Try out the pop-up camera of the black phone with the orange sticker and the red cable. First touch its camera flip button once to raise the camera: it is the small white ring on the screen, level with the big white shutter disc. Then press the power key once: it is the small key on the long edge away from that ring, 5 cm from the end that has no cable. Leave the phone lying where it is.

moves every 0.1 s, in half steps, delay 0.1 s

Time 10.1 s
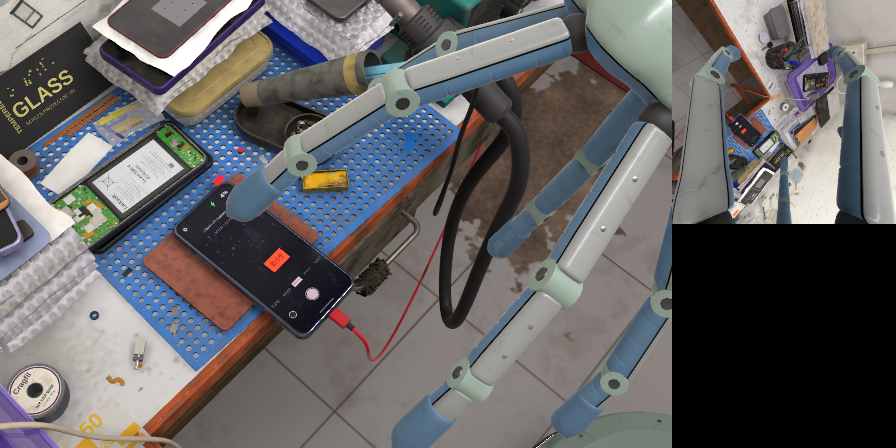C561 R517592293445578470426471561182t500400692i595469692m559581692r441581692l405469692e589487323

hold
R497502505503496502500
R490506515508490503500
R477514533516476505500
R461526553527462510500
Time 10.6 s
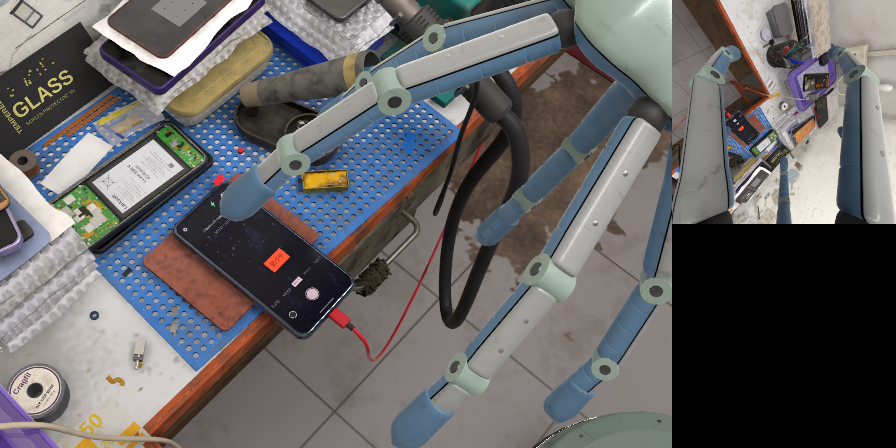C561 R515594296446579470421466552182t500400692i595469692m559581692r441581692l405469692e586488324

R452540564533454512500
R449548567535452513500
R452556564536452514500
R452562564535454516500
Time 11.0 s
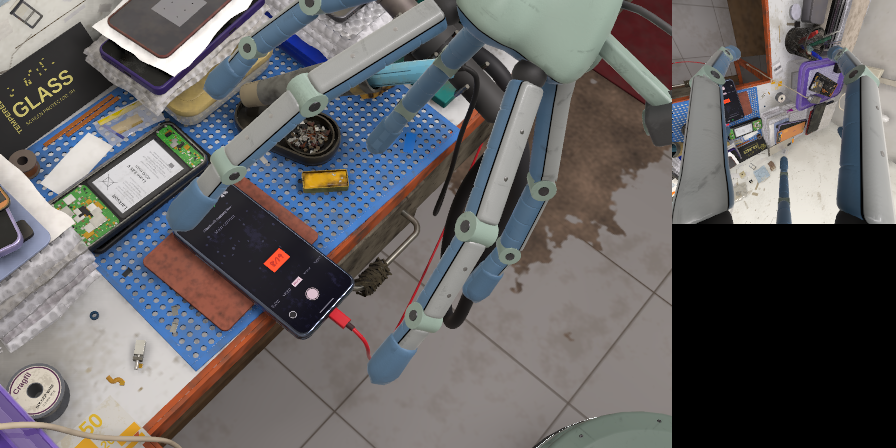C561 R504603310451582471413452511182t500400692i595469692m559581692r441581692l405469692e573496332

R453570558535454516500
R456574553535454516500
R458576547535454516500
R461578539535454516500
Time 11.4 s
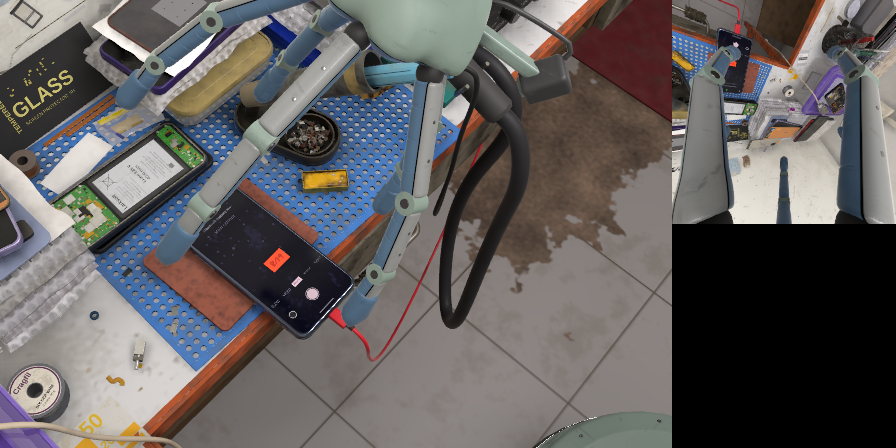C561 R496617320452584474420446474182t500400692i595469692m559581692r441581692l405469692e565506338

R462580533536454514500
R466580523536452514500
R471576515535456516500
R480568506532462513500
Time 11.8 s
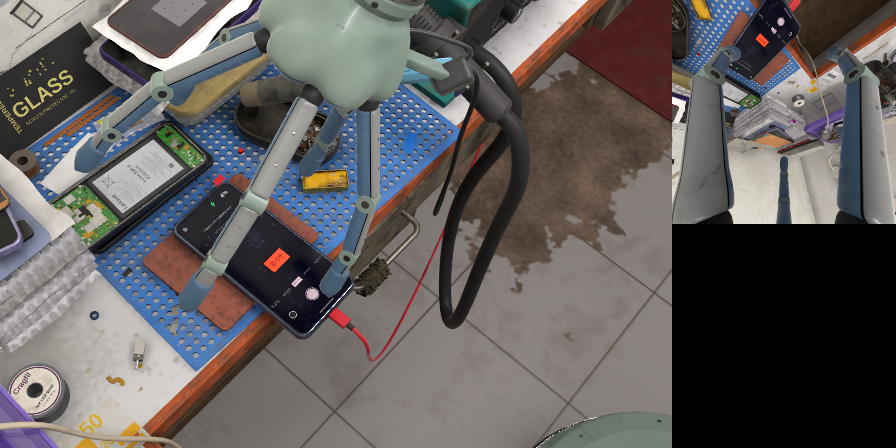C561 R488634327453585477442451435182t500400692i595469692m559581692r441581692l405469692e556522341

R487550501524472511500
R492532497516482508500
R497518498509490504500
hold
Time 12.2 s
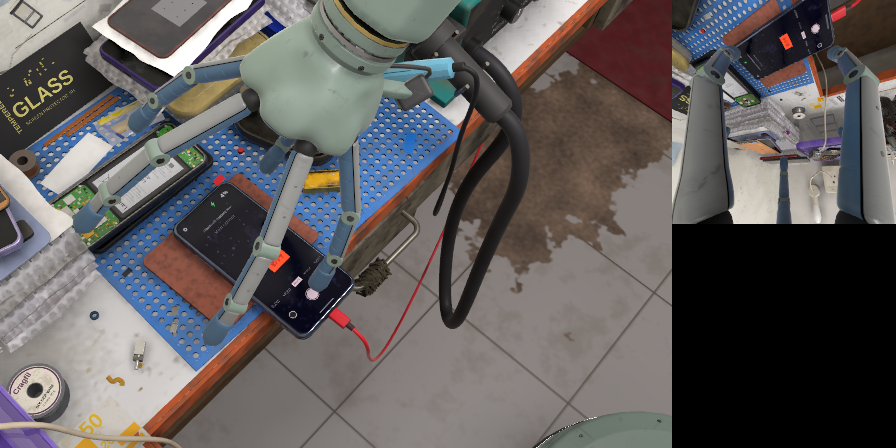C561 R485643327452585480460458419182t500400692i595469692m559581692r441581692l405469692e554533339

hold
hold
R492510497
R485520493
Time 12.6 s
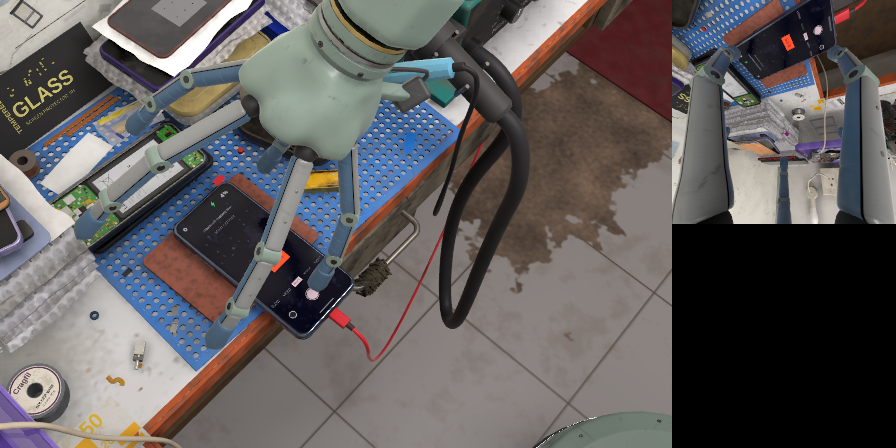C561 R485644327452585481460459418182t500400692i595469692m559581692r441581692l405469692e553533339

R482524491
R482522491
R485524493e482520484
R489526495502500501500e482520488
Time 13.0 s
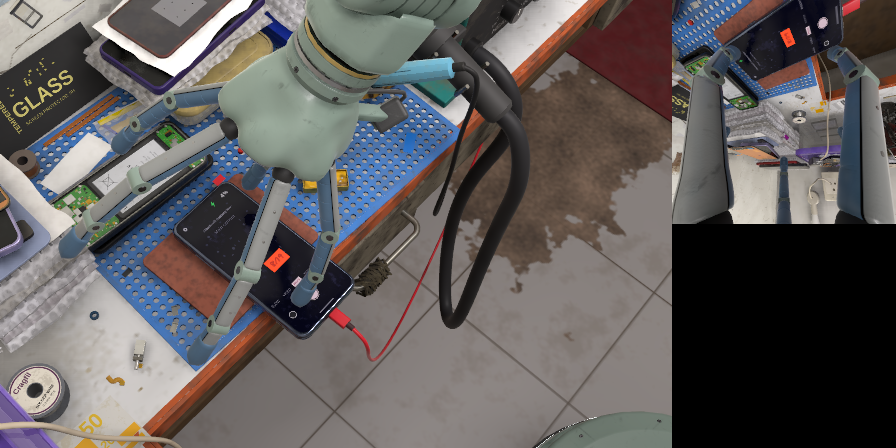C561 R481649325452585481460459418182t500400692i595469692m559581692r441581692l405469692e550538335

R495526497e489522488
R498522499e494520491
R500520500e494518494
R500518500e495514497
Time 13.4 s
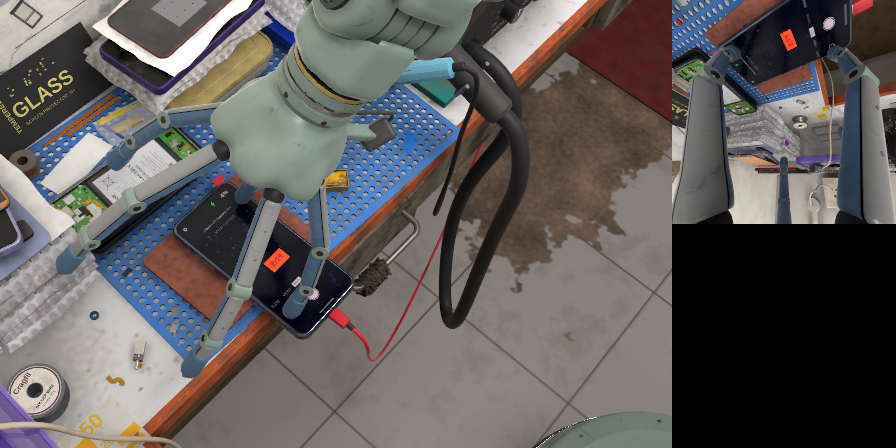C561 R480654325452585481460459418182t500400692i595469692m559581692r441581692l405469692e547543332

R501510498
hold
hold
hold
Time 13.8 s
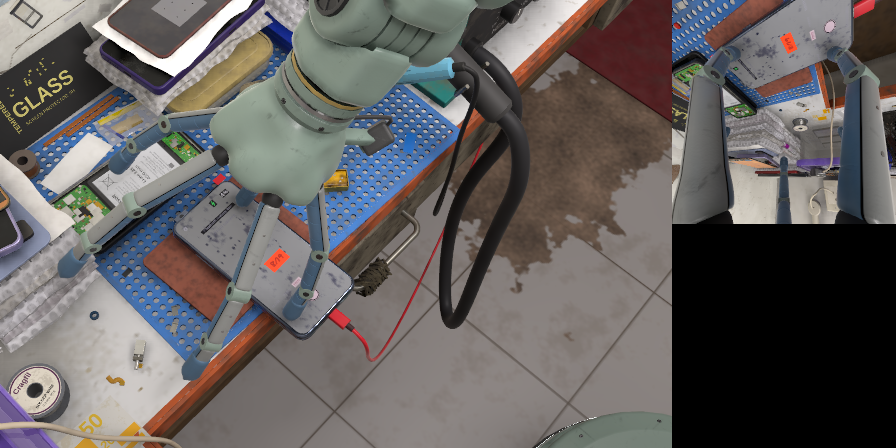C561 R480655325452586482460460418182t500400692i594469692m559581692r441581692l405469692e545543332

R497492501497502501500
R495480504496508500500i502499500
R499474513489518498500
R505478522484528495500i499500500
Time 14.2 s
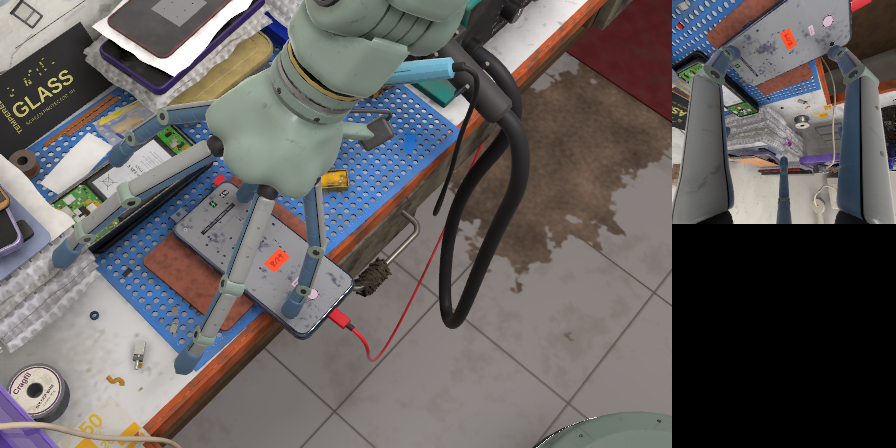C561 R480652326452586481454458422182t500400692i596469692m559581692r441581692l405469692e546540334

R509490530484534492500i499500500
R510502528485532490500
R508512522488522492500
R503518514493512496500
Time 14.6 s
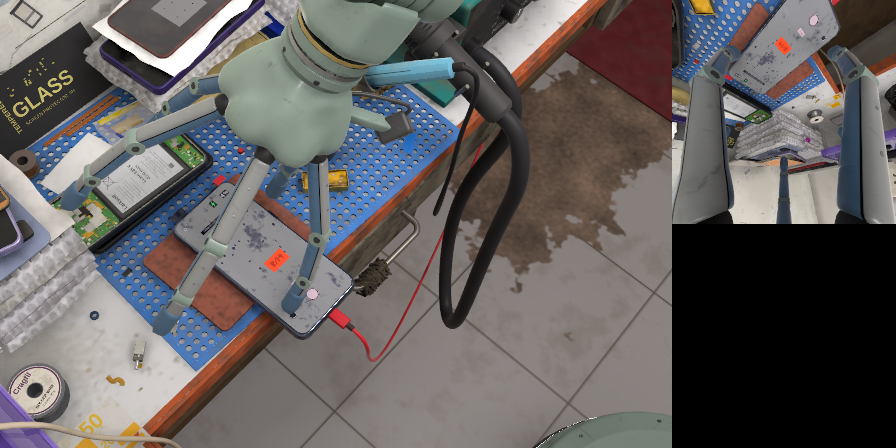C561 R482652332454587482436453439182t500400691i595469692m559581692r441581692l405469692e546539337

R500512507497506498500
hold
hold
R501502498
R499504497
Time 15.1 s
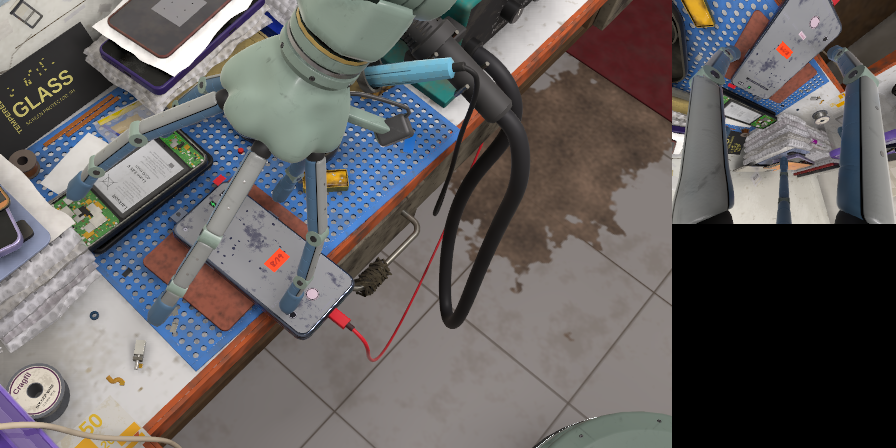C561 R482653333454587482434453442182t500400691i595469692m559581692r441581692l405469692e545541338

R499512487
R495520478
R498516482
R500506493
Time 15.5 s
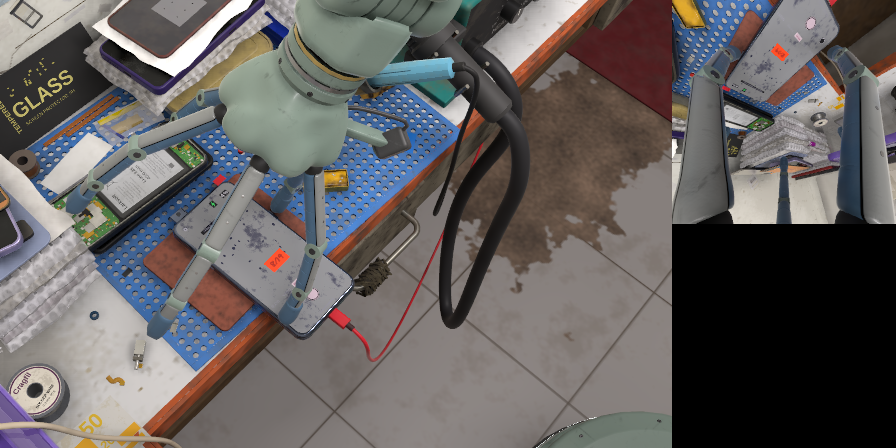C561 R481656330454587482434453441182t500399691i595469692m559581692r441581692l405469692e544543336

hold
hold
R501502498
R505492503t500502501
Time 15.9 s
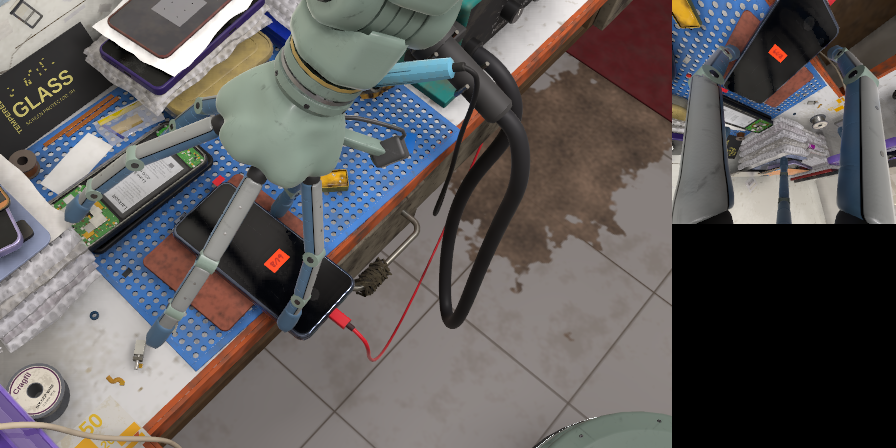C561 R481656330455588483434454441182t500399691i595469692m559581692r441581692l405469692e544543335

R511476509
R515452510
R519434507499500502500t500499500
R524416504
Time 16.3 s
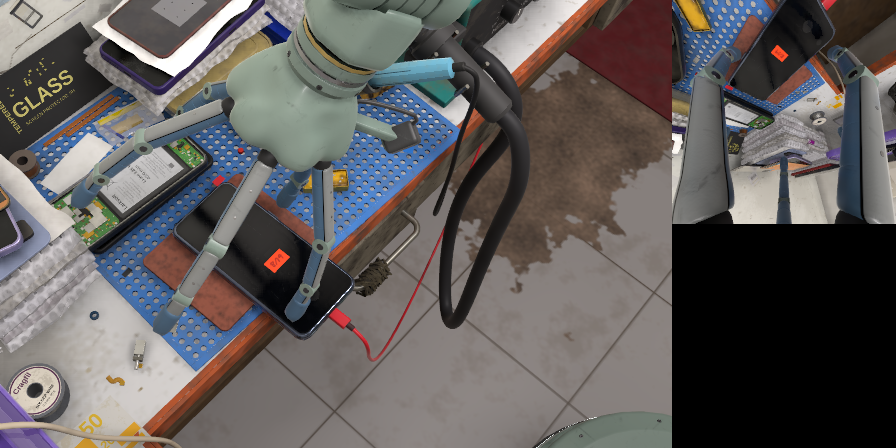C561 R483651331454587483434454441182t500401692i595469692m559581692r441581692l405469692e547538338

R529406507
R528406508
R523418508
R518444505
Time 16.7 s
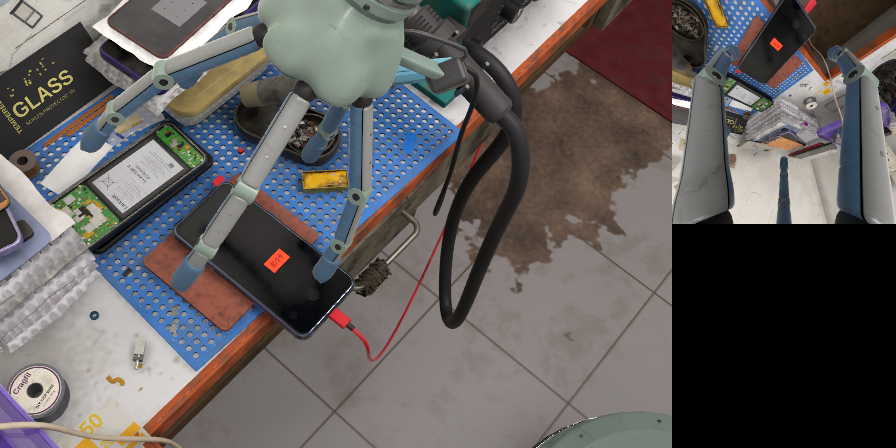C561 R489632332453587483434453441182t500400692i595469692m559581692r441581692l405469692e555520341

R511464505
R505484503
hold
hold
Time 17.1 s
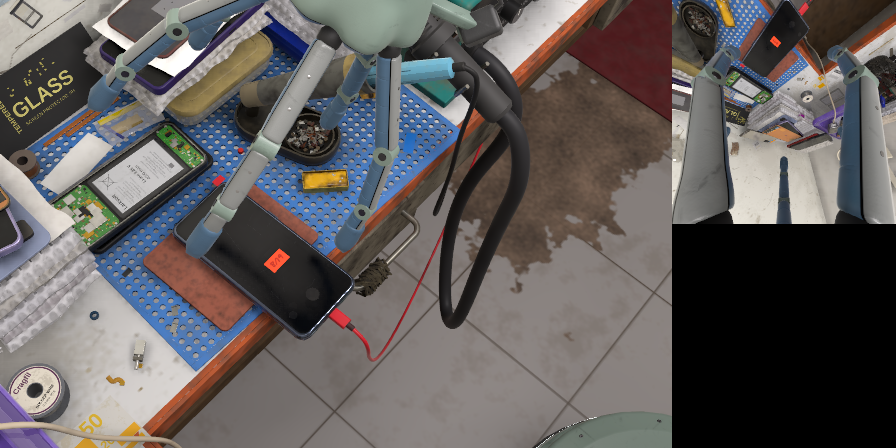C561 R492624333453587483434453441182t500400692i595469692m559581692r441581692l405469692e558513340

hold
hold
hold
hold
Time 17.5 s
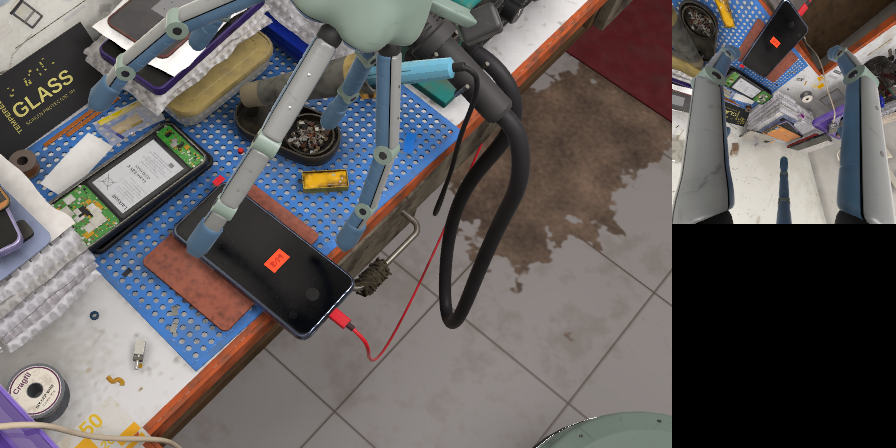C561 R492624333454587482434453441182t500400692i595469692m559581692r441581692l405469692e558513340

hold
hold
hold
hold
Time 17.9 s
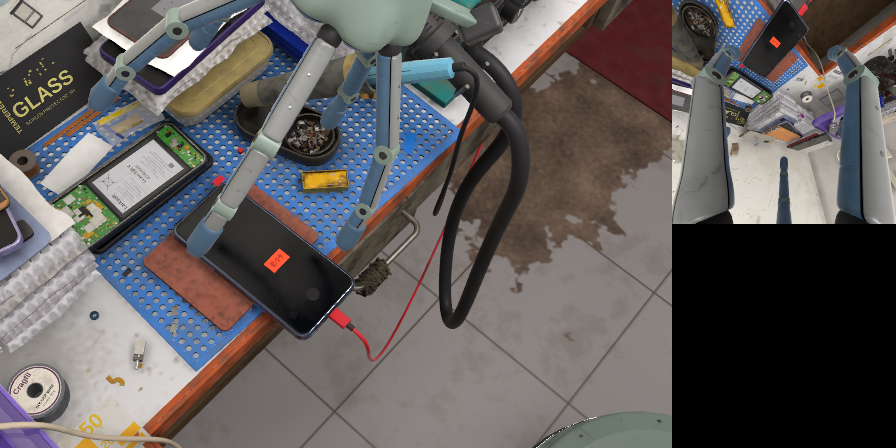C561 R492624333454587482434453441182t500400692i595469692m559581692r441581692l405469692e558513340

done
